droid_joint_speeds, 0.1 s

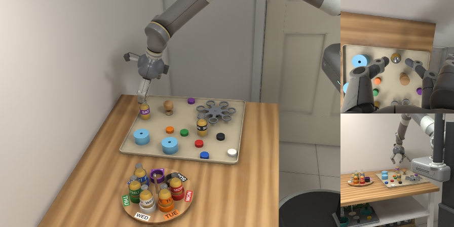R joints 4 53 -13 79 7 34 70, 786 -174 120, 32 -11 -94, -21 -98 4, 42, tips 0 -34 176, 30 124 157, 0 31 178, -30 124 157. Torso joints 882. Camera 649 1055 864, 3 -82 -57, -100 2 -8

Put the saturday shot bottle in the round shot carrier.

[0.00, 0.03, 0.01, 0.00, 0.01, -0.04, 0.01, 0.73, 0.000, 0.026, 0.001, 0.000, 0.000, 0.000, 0.000, -0.021, 0.000, 0.000, 0.000, 0.000, -0.001]
